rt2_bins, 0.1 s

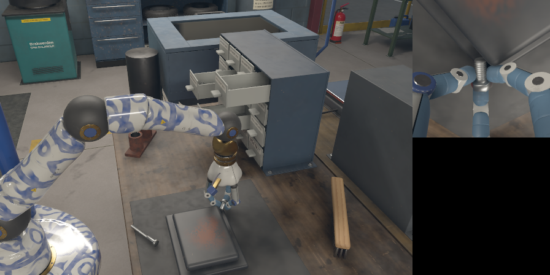R 512 303 27, 0 1 -100, -82 57 0, 12, tips 0 -14 145, 13 7 145, -12 6 145. Camera 706 -448 729, -27 81 -53, 95 31 0

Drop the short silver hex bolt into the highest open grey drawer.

0 128 128 131 128 128 128 255 128 127 128 130 129 129 126 129 129
